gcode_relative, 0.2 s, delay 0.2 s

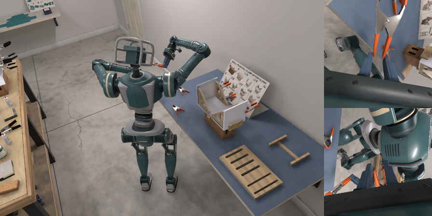R 272 -152 1146, -75 33 -57, -52 24 82, 26. L 294 -27 914, -15 -67 -73, -26 -68 68, 25. Base. Camera -1371 -454 2163, 74 17 -65, 12 -99 -12

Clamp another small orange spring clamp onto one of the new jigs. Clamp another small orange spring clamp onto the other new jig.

T1 G91 G1 X-1.6 Y1.2 Z1.6 A0.0 B0.1 C-0.4 S18.0
T2 G91 G1 X0.4 Y-0.4 Z-0.3 A0.0 B0.1 C0.0 S14.3
